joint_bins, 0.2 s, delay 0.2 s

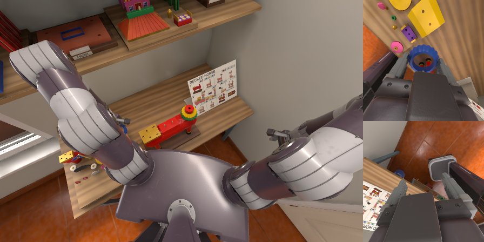R joints 46 14 26 123 -1 17 47, 257 -393 323, 0 -1 -100, -100 3 0, 94. L joints 49 20 34 118 -5 7 42, 242 398 265, 0 2 -100, 100 -8 0, 75. Torso joints 875. Base. Camera 4 11 971, 45 8 -89, 17 -99 0

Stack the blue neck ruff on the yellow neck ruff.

128 128 128 128 128 128 128 255 93 121 123 129 127 139 164 191 128 128 128 128
